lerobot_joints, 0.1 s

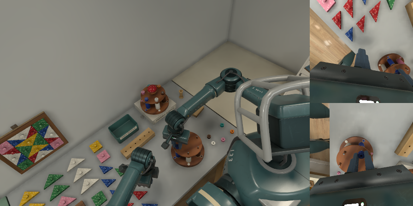R joints 88 6 -95 94 -93 86 149, 387 56 125, 0 0 -100, 87 50 0, 18. L joints 104 70 -106 133 -89 85 -79, 330 261 161, 0 1 -100, 63 -78 -1, 0. Torso joints 377. Base. Camera -31 387 1089, 55 -33 -77, -63 -77 -12
{"right_j1.pos": 87.9, "right_j2.pos": 5.9, "right_j3.pos": -94.7, "right_j4.pos": 94.3, "right_j5.pos": -92.5, "right_j6.pos": 85.6, "right_j7.pos": 148.9, "right_grip.pos": 17, "left_j1.pos": 104.1, "left_j2.pos": 69.9, "left_j3.pos": -106.2, "left_j4.pos": 132.6, "left_j5.pos": -88.6, "left_j6.pos": 85.2, "left_j7.pos": -79.2, "left_grip.pos": 0, "t1.pos": 376.6, "forward.pos": 0.0, "left.pos": 0.0, "turn_left.pos": 0.0}

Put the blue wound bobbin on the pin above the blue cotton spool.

{"right_j1.pos": 87.0, "right_j2.pos": 6.0, "right_j3.pos": -96.0, "right_j4.pos": 94.1, "right_j5.pos": -93.5, "right_j6.pos": 84.3, "right_j7.pos": 148.6, "right_grip.pos": 13, "left_j1.pos": 103.5, "left_j2.pos": 69.8, "left_j3.pos": -106.6, "left_j4.pos": 132.5, "left_j5.pos": -89.4, "left_j6.pos": 84.6, "left_j7.pos": -79.1, "left_grip.pos": 0, "t1.pos": 381.1, "forward.pos": -0.2, "left.pos": 0.1, "turn_left.pos": 0.0}
